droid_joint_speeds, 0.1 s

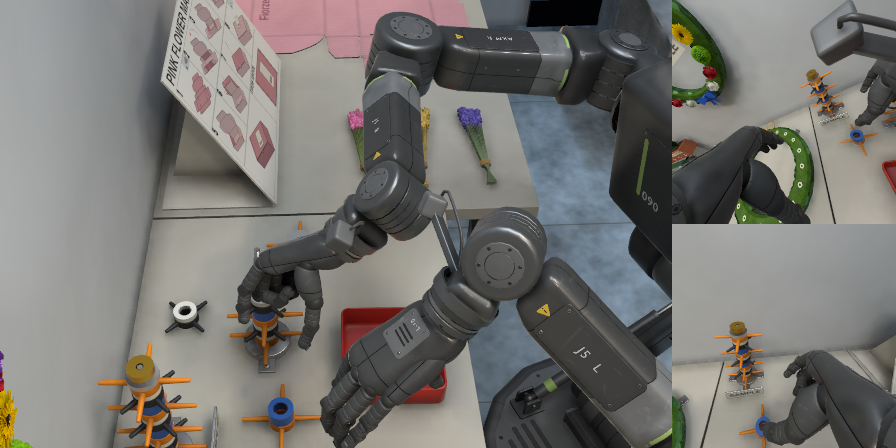R joints 110 17 -93 84 55 -85 127, 661 -35 169, 38 33 -87, 66 -75 0, 47, tips 15 5 125, 15 89 125, 6 44 74, -10 40 66, -21 39 59. L joints 102 31 -61 89 61 -99 49, 600 147 238, 0 0 -100, -100 0 0, 96, tips 15 12 123, 21 -106 124, 4 -106 125, -13 -107 122, -28 -104 102. Torso joints 185. Camera 811 560 973, -25 -65 -72, -93 37 -1

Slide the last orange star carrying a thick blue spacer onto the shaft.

[-0.30, -0.53, -0.23, -0.50, -0.21, -0.24, 0.68, 0.51, 0.000, 0.000, 0.000, 0.000, 0.000, 0.000, 0.000, 0.000, 0.000, 0.000, 0.000, 0.000, 0.000, 0.000, 0.000, 0.01, 0.00, 0.01, 0.00, 0.01, -0.01, 0.00, 0.00, 0.000, 0.000, 0.000, 0.000, 0.000, 0.000, 0.000, 0.000, 0.000, 0.000, 0.000, 0.000, 0.000, 0.000, 0.000, -0.003]
